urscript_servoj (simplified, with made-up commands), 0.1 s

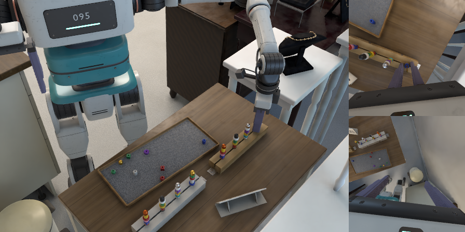R joints 142 36 -114 89 -50 101 -132, 426 -200 384, 0 0 -100, 0 -100 0, 128. L joints 101 77 -115 91 -88 75 -109, 424 489 47, -1 0 -100, -84 54 0, 25. Torso joints 389. Camera 1153 -35 966, -66 21 -72, 30 95 0
right: servoj([2.4743, 0.6242, -1.9851, 1.5504, -0.8695, 1.7559, -2.3032])
right: rq_move(0)
left: servoj([1.7564, 1.3389, -2.0102, 1.5935, -1.5304, 1.3171, -1.9066])
left: rq_move(206)
set_torso([0.389])

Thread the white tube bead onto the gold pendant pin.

left: servoj([1.7636, 1.3420, -2.0051, 1.5968, -1.5300, 1.3291, -1.9062])
left: rq_move(192)
